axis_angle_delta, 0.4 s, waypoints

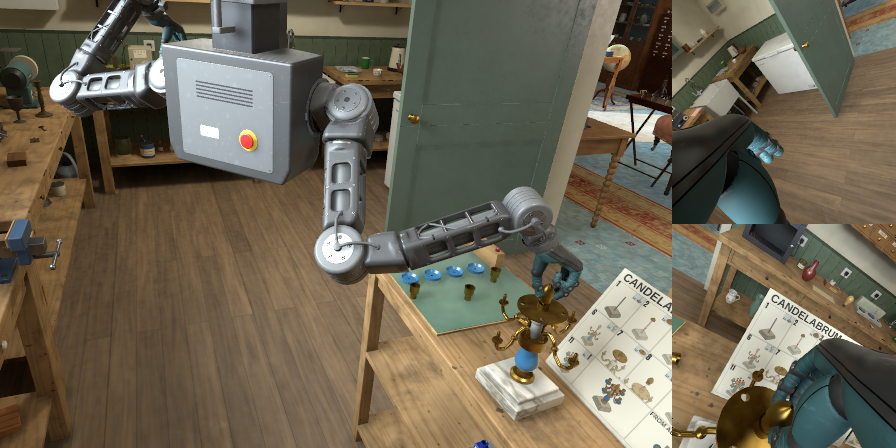R 19 -726 286, 0 1 -100, 55 -84 0, 19, tips 14 31 124, 24 65 125, 6 64 124, -10 40 61. L 325 501 572, 0 0 -100, -100 0 0, 96, tips 15 12 123, 21 -106 124, 4 -106 125, -13 -107 122. Base. Camera -964 -666 861, 81 36 -46, 43 -90 6

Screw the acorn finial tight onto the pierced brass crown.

right position: 0.1 -0.1 0.1; rotation: 0.00 0.01 -1.00 48.1; gripper: 0.4; thumb: 0.4 2.4 -0.9; index: -0.2 -1.2 -0.4; middle: 0.0 -1.1 -0.4; ring: 0.0 0.1 -0.5
left position: 0.0 0.0 0.0; rotation: -1.00 -0.05 -0.01 0.1
base: 0.0 0.0 0.0
